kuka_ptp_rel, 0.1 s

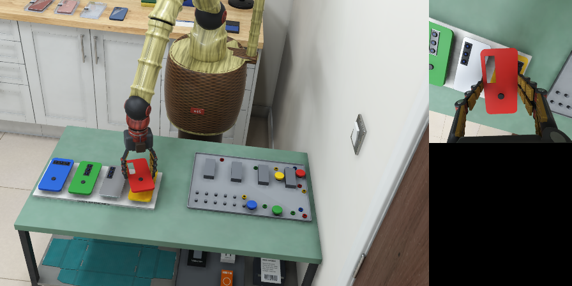R joints 12 38 28 78 1 35 -40, 656 -134 88, 0 1 -100, -45 89 1, 82. Torso joints 300. Base. Camera 1853 208 1220, -78 -6 -62, -14 99 9

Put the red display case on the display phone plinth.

PTP_REL {A1 1.38, A2 0.83, A3 -0.34, A4 -0.99, A5 0.01, A6 0.46, A7 2.58}
GRIP(78.4)
